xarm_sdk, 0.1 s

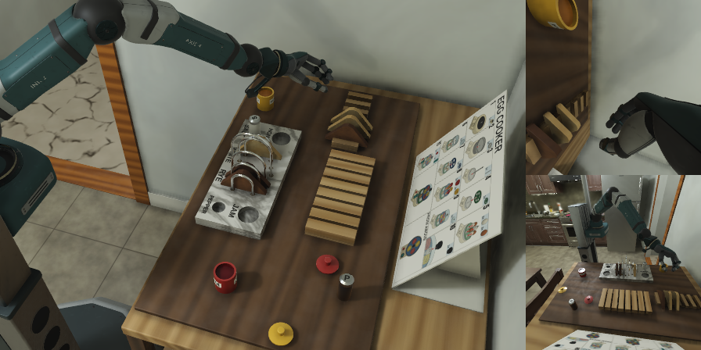R 605 -587 174, 5 -84 -53, 100 4 4, 20, tips 15 29 125, 21 64 126, 4 64 125. Base. Camera -528 -807 1066, 64 22 -73, 32 -95 0
arm.set_servo_cartesian([604.7, -586.9, 173.7, 175.5, 57.6, 88.3])
arm.set_gripper_position(178)
arm.move_thumb(14.7, 29.0, 124.8)
arm.move_index(21.1, 63.9, 125.6)
arm.move_middle(4.2, 64.3, 125.5)
base.move(0.0, 0.0, 0.0)

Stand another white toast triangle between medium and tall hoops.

arm.set_servo_cartesian([627.3, -601.0, 128.6, 176.2, 56.7, 88.9])
arm.set_gripper_position(183)
arm.move_thumb(14.6, 29.0, 124.8)
arm.move_index(21.2, 64.7, 125.7)
arm.move_middle(4.2, 64.4, 125.5)
